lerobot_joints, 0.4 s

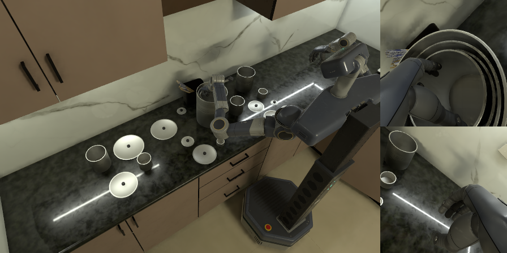R joints 86 74 -47 108 77 -99 10, 401 -409 341, 0 0 -100, 100 0 0, 34, tips 15 23 124, 21 72 126, 4 71 126, -12 72 122, -28 74 109. L joints 41 76 -74 73 62 -72 19, 621 228 190, -12 2 -99, -98 17 12, 96, tips 23 8 124, 23 -115 120, 6 -110 128, -10 -40 66, -21 -39 59. Torso joints 624. Base. Camera -315 959 1321, 55 -33 -77, -54 -84 -2
{"right_j1.pos": 86.1, "right_j2.pos": 74.3, "right_j3.pos": -46.9, "right_j4.pos": 108.5, "right_j5.pos": 77.1, "right_j6.pos": -99.0, "right_j7.pos": 10.3, "right_grip.pos": 35, "right_thumb_x.pos": 15.0, "right_thumb_y.pos": 22.6, "right_thumb_z.pos": 124.4, "right_index_x.pos": 21.1, "right_index_y.pos": 71.5, "right_index_z.pos": 125.5, "right_middle_x.pos": 4.0, "right_middle_y.pos": 71.1, "right_middle_z.pos": 125.6, "right_ring_x.pos": -12.5, "right_ring_y.pos": 71.6, "right_ring_z.pos": 121.7, "right_little_x.pos": -28.0, "right_little_y.pos": 73.6, "right_little_z.pos": 109.2, "left_j1.pos": 41.3, "left_j2.pos": 75.8, "left_j3.pos": -74.3, "left_j4.pos": 73.4, "left_j5.pos": 62.2, "left_j6.pos": -71.8, "left_j7.pos": 19.1, "left_grip.pos": 100, "left_thumb_x.pos": 22.8, "left_thumb_y.pos": 8.1, "left_thumb_z.pos": 124.4, "left_index_x.pos": 22.8, "left_index_y.pos": -115.2, "left_index_z.pos": 120.1, "left_middle_x.pos": 6.0, "left_middle_y.pos": -109.7, "left_middle_z.pos": 128.1, "left_ring_x.pos": -10.0, "left_ring_y.pos": -39.9, "left_ring_z.pos": 65.9, "left_little_x.pos": -21.0, "left_little_y.pos": -39.1, "left_little_z.pos": 59.3, "t1.pos": 624.2, "forward.pos": 0.0, "left.pos": 0.0, "turn_left.pos": 0.0}

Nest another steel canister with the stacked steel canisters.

{"right_j1.pos": 86.1, "right_j2.pos": 74.3, "right_j3.pos": -46.9, "right_j4.pos": 108.5, "right_j5.pos": 77.1, "right_j6.pos": -99.0, "right_j7.pos": 10.3, "right_grip.pos": 35, "right_thumb_x.pos": 15.3, "right_thumb_y.pos": 23.2, "right_thumb_z.pos": 124.4, "right_index_x.pos": 21.1, "right_index_y.pos": 71.6, "right_index_z.pos": 125.5, "right_middle_x.pos": 4.0, "right_middle_y.pos": 71.3, "right_middle_z.pos": 125.6, "right_ring_x.pos": -12.6, "right_ring_y.pos": 71.1, "right_ring_z.pos": 121.8, "right_little_x.pos": -27.9, "right_little_y.pos": 72.9, "right_little_z.pos": 109.2, "left_j1.pos": 41.7, "left_j2.pos": 72.9, "left_j3.pos": -76.8, "left_j4.pos": 72.8, "left_j5.pos": 60.2, "left_j6.pos": -68.2, "left_j7.pos": 19.1, "left_grip.pos": 100, "left_thumb_x.pos": 25.4, "left_thumb_y.pos": 36.0, "left_thumb_z.pos": 109.8, "left_index_x.pos": 24.2, "left_index_y.pos": -122.9, "left_index_z.pos": 115.3, "left_middle_x.pos": 3.2, "left_middle_y.pos": -128.4, "left_middle_z.pos": 120.4, "left_ring_x.pos": -10.0, "left_ring_y.pos": -39.9, "left_ring_z.pos": 65.8, "left_little_x.pos": -21.2, "left_little_y.pos": -39.0, "left_little_z.pos": 59.9, "t1.pos": 623.7, "forward.pos": 0.0, "left.pos": -0.1, "turn_left.pos": 0.0}
